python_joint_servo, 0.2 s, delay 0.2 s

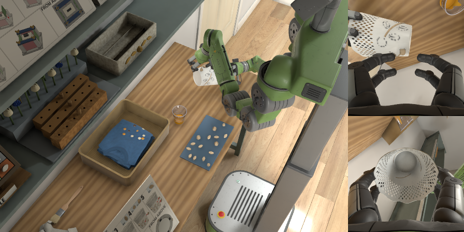R joints 50 -4 24 39 140 -136 -122, 437 -247 161, 57 81 14, -70 39 59, 112, tips 18 -65 147, 18 64 147, -18 64 147, -18 -62 147. L joints -41 13 34 73 42 -125 -40, 505 -159 253, 27 -20 -94, 56 83 -1, 41, tips 18 28 131, 18 -29 130, -18 -28 130, -18 28 130. Torso joints 838. Base. Camera -22 1138 1606, 28 -55 -78, -87 -49 3
right.servo_j([0.868, -0.064, 0.423, 0.689, 2.451, -2.365, -2.125])
right.gripper.move(0.112)
right.move_thumb(0.018, -0.065, 0.147)
right.move_index(0.018, 0.064, 0.147)
right.move_middle(-0.018, 0.064, 0.147)
right.move_ring(-0.018, -0.062, 0.147)
left.servo_j([-0.710, 0.223, 0.595, 1.271, 0.735, -2.175, -0.706])
left.gripper.move(0.041)
left.move_thumb(0.018, 0.028, 0.131)
left.move_index(0.018, -0.029, 0.130)
left.move_middle(-0.018, -0.028, 0.130)
left.move_ring(-0.018, 0.028, 0.130)
torso.move(0.838)
base.move(0.000, 0.000, 0.000)

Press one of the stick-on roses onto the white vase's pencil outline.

right.servo_j([0.869, -0.074, 0.451, 0.671, 2.456, -2.372, -1.966])
right.gripper.move(0.097)
right.move_thumb(0.017, -0.035, 0.150)
right.move_index(0.019, 0.021, 0.148)
right.move_middle(-0.017, 0.025, 0.148)
right.move_ring(-0.017, -0.026, 0.148)
left.servo_j([-0.688, -0.117, 0.665, 1.545, 0.734, -2.229, -0.570])
left.gripper.move(0.040)
left.move_index(0.018, -0.029, 0.131)
torso.move(0.836)
